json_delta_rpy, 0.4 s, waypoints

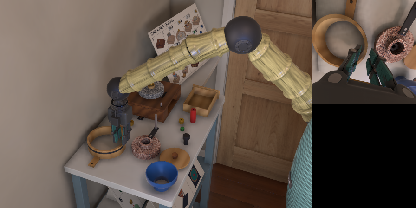R 831 -133 73, 0 0 -100, -97 25 0, 26. Camera 505 1055 1158, 13 -79 -60, -99 -16 0

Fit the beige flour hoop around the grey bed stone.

{"arm": {"position": {"x": -0.2, "y": -0.9, "z": -26.6}}}
